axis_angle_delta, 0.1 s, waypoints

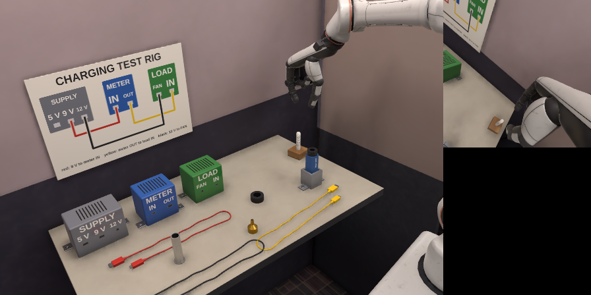R 607 -157 213, -1 0 -100, 100 -4 -1, 24, tips 22 34 176, 22 97 178, 9 62 105, -14 57 94, -30 55 85. Camera -73 775 689, 66 -57 -48, -68 -73 -8

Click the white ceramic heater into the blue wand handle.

position: 0.8 -0.3 -1.9; rotation: -0.03 -0.16 0.99 2.5; gripper: 1.1; thumb: 0.0 0.5 -0.1; index: 0.1 -0.6 -0.2; middle: 0.0 0.0 -0.1; ring: 0.0 0.1 -0.1; little: 0.1 0.0 0.0
